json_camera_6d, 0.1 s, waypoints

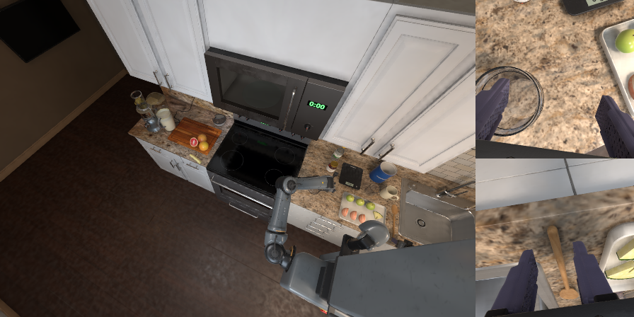R 1113 579 1333, 22 4 97, -92 -33 22, 40. L 657 197 1398, 43 19 88, 56 71 -43, 94. Base. Camera 1525, -3 -50 -86
{"right": {"position": [1.113, 0.579, 1.333], "rotation": [-0.330, 0.943, 0.040, -0.918, -0.331, 0.220], "gripper": 0.040}, "left": {"position": [0.657, 0.197, 1.398], "rotation": [0.704, -0.682, -0.200, 0.564, 0.707, -0.427], "gripper": 0.094}, "base": [0.000, 0.000, 0.000]}

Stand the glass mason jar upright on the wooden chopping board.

{"right": {"position": [1.113, 0.579, 1.333], "rotation": [-0.331, 0.943, 0.040, -0.918, -0.331, 0.220], "gripper": 0.040}, "left": {"position": [0.624, 0.173, 1.413], "rotation": [0.703, -0.682, -0.200, 0.564, 0.707, -0.427], "gripper": 0.094}, "base": [0.000, 0.000, 0.000]}
